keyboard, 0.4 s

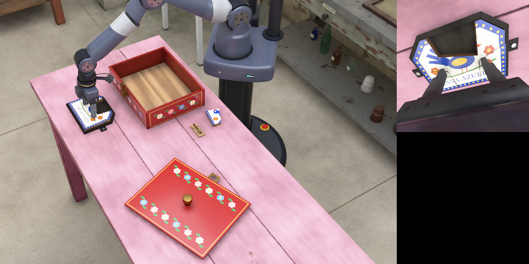R -435 1334 1427, -9 99 -5, 50 0 -87, 75. Base. Camera 1363, -1 72 70, 100 1 0

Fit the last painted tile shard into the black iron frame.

> d17 r42 s1 k2 q5 j4 z3
